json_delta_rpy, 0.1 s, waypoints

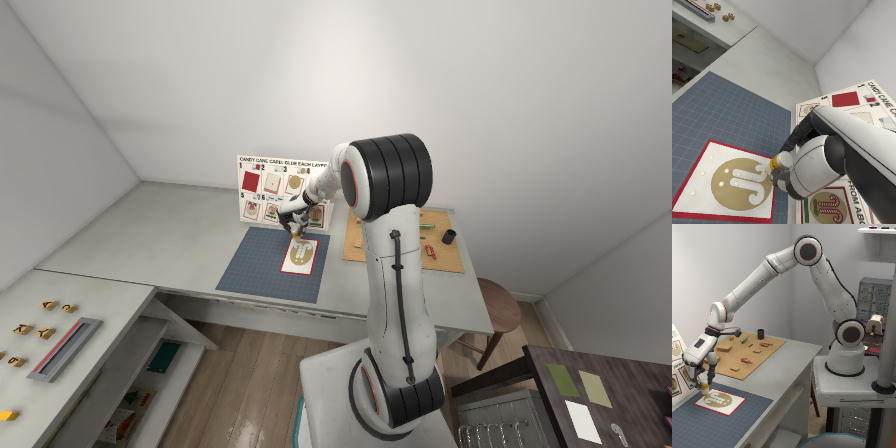R 641 119 892, -1 0 -100, 64 77 -1, 12, tips 22 43 176, 22 90 177, 10 64 89, -14 61 80, -31 60 72. Base. Camera 19 134 1566, 66 -20 -72, -29 -96 0

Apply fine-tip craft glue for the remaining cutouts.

{"arm": {"position": {"x": -34.3, "y": -16.9, "z": 2.0}, "rotation": {"roll": -0.1, "pitch": 0.0, "yaw": -0.2}, "grip": 0.00, "thumb": {"thumb_x": 0.8, "thumb_y": 7.3, "thumb_z": -1.8}, "index": {"index_x": 0.9, "index_y": -6.9, "index_z": -1.9}, "middle": {"middle_x": 0.0, "middle_y": -0.6, "middle_z": 0.3}, "ring": {"ring_x": -0.4, "ring_y": 0.0, "ring_z": 0.0}, "little": {"little_x": 1.1, "little_y": -1.0, "little_z": 0.5}}, "base": {"forward": -0.2, "left": -0.1, "turn_left": 0.0}}
